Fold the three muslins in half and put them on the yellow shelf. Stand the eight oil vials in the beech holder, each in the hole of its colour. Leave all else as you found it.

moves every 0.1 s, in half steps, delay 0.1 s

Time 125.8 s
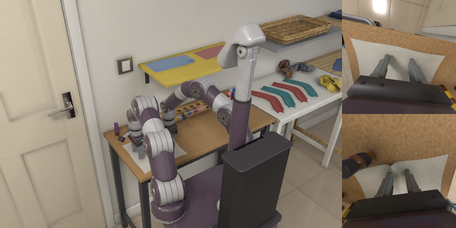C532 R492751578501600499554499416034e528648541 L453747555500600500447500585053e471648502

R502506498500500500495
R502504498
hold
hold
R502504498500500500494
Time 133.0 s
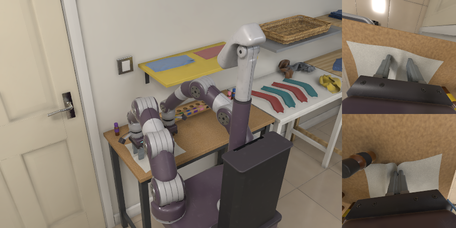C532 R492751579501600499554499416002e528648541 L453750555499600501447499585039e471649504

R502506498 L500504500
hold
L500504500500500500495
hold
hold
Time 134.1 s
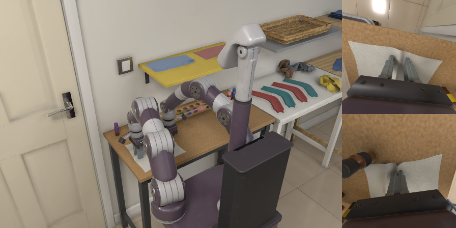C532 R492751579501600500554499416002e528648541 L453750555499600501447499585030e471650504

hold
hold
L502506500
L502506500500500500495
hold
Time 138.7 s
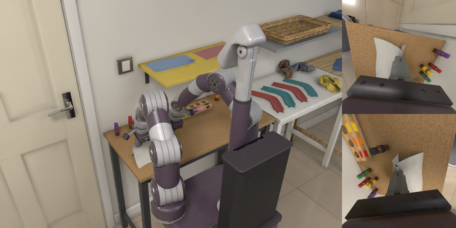C532 R493728573480593531549537421002e545629520 L454726550480593532450462578002e481630479

R509466488508500504500 L507466488506500504500
R509466488506500504500 L507466488506500504500
R509466488506500502500 L509466488506500504500
R509466488506500502500 L509466488506500504500
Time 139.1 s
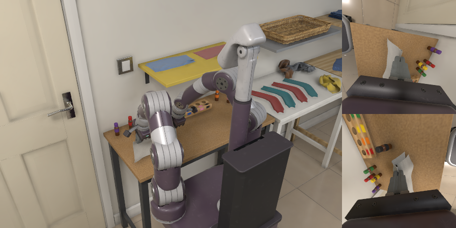C532 R495720571477590536548543423002e550625514 L456719548477590536451457576002e483627472

R507468488504500502500 L509468486
R507472488504500502500 L507472488504500502500
R507476490 L507478490
R506480492502500502500 L504482492502500502500
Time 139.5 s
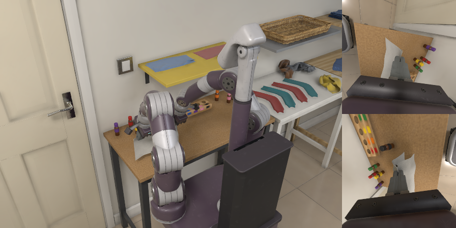C532 R496714569476589539548546425002e554623510 L457713545476589539452454575002e485624467

R504486492 L504484494
R502490494e504500496 L504488494e502488496
R502492496 L502492496502500500500
hold
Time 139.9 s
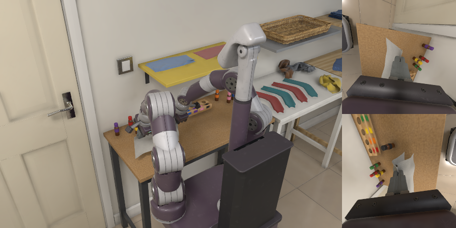C532 R497712568475589539547546425002e556622508 L458711544475588540453453575002e486622465

hold
hold
hold
hold
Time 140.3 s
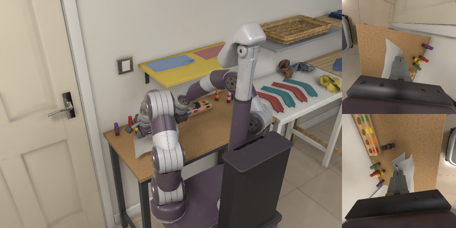C532 R497712567475589539547546425002e556622508 L458711544475588540453453575002e486622465

hold
hold
hold
hold
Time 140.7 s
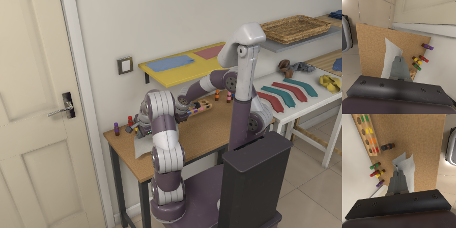C532 R497712567475589539547546425002e556622508 L458711544475588540453453575002e486622465

hold
hold
hold
B500499500
B500493500
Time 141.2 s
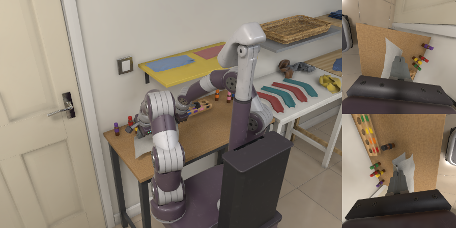C532 R497712568475589539547546425002e556622508 L458711544475588540453453575002e486622465

B500482500
B501469500
B501458501
B502449501
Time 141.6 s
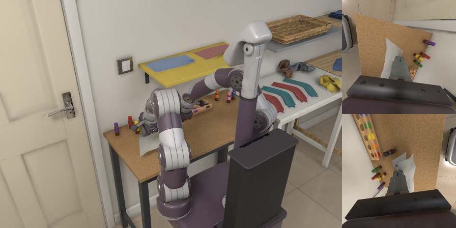C532 R506712574475589539547546425002e566622515 L468711551475588540452453574002e496622472

B502442501
B502437500
B501435500
B501436501
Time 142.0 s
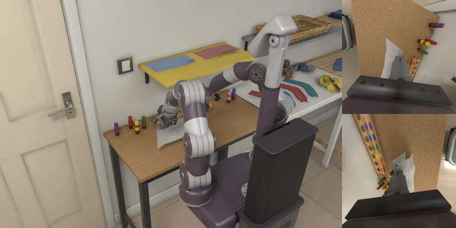C532 R529712589475589539547546425002e588622530 L490711566475588540452453574002e518622486

B502439501
B502444500
B501454500
B501463501
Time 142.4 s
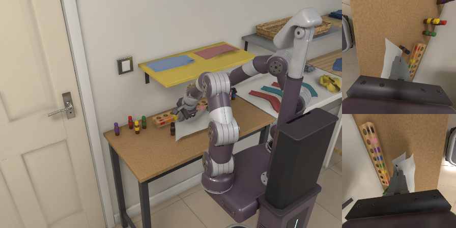C532 R549712603475589538547546425002e608622543 L510711579474588539452453574002e538622499

B501474501
B500487500
hold
hold
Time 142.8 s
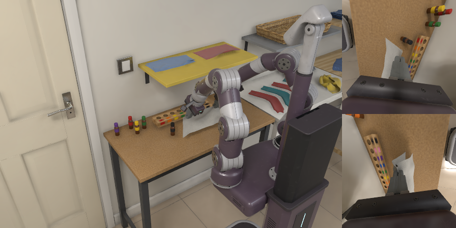C532 R554712606475589539548546425002e614622547 L516711583475588539452453574002e544622503

R498498498
hold
hold
hold
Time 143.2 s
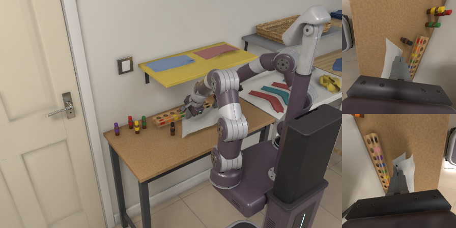C532 R554712606475589539548546425002e614622547 L515711583475588540452453574002e544622503

hold
hold
hold
R502492498e500494500 L502492498e500494500
R500484498e500484500 L500484498e500484500
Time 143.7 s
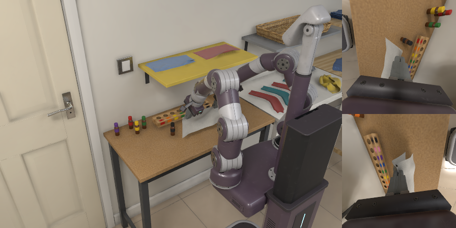C532 R554712606475589539548546425002e614622547 L515711583475588540452453574002e544622503

R500474498e500476500 L500474498e500476500
R502468500e500470500 L500468498e500470502
R502462500e500462500 L502462500e500464502
R500456498e500458500 L502456500e500458500
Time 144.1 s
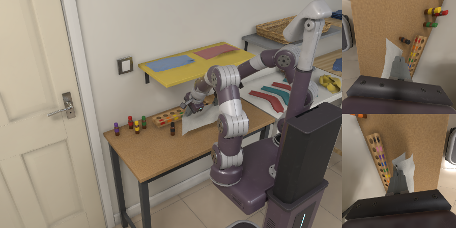C532 R554706606475589539548546425002e614615547 L515705583475588540452453574002e544616503

R500448498e502456498 L500448498e500456496
R502446498e504456498 L500448498e500456496
R502452498e502458498 L502452498e500458498
R500456500e500458500 L502456498e500458500
